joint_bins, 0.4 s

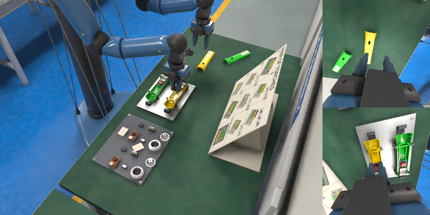R joints -20 15 90 0 -105 105, 500 -64 78, 0 -1 -100, -100 -9 0, 15. L joints 1 5 108 0 -113 -86, 456 224 101, 0 0 -100, -100 -9 0, 46. Torso joints 717. Base. Camera 943 -802 940, -38 54 -75, 83 56 -2

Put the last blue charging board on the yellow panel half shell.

125 129 125 125 129 130 27 128 128 128 128 128 128 124 128 128 128 128
